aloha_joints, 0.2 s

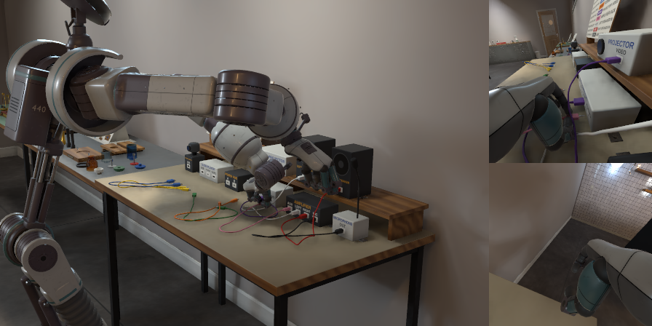R joints 127 76 -126 122 -129 94 -36, 579 -513 1036, 25 0 -97, -1 -100 0, 20, tips 24 30 133, 25 86 135, 9 54 93. L joints 98 0 -125 67 -113 97 5, 764 15 818, 42 19 -89, 20 -97 -12, 0, tips 21 -44 133, 28 -70 137, 9 -56 78. Torso joints 525. Base. Camera -589 -1731 1571, 57 78 -26, 81 -59 0
[1.703, -0.005, -2.178, 1.169, -1.968, 1.698, 0.082, 0.00, 0.021, -0.044, 0.133, 0.028, -0.070, 0.137, 0.009, -0.056, 0.078, 2.222, 1.335, -2.199, 2.133, -2.249, 1.639, -0.629, 0.17, 0.024, 0.030, 0.133, 0.025, 0.086, 0.135, 0.009, 0.054, 0.093, 0.525, 0.000, 0.000, 0.000]

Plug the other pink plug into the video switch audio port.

[1.706, -0.011, -2.182, 1.164, -1.973, 1.699, 0.076, 0.00, 0.028, -0.072, 0.116, 0.033, -0.041, 0.115, 0.009, -0.056, 0.078, 2.223, 1.335, -2.198, 2.134, -2.250, 1.639, -0.630, 0.17, 0.024, 0.030, 0.133, 0.025, 0.086, 0.135, 0.009, 0.054, 0.092, 0.525, 0.000, 0.000, 0.000]
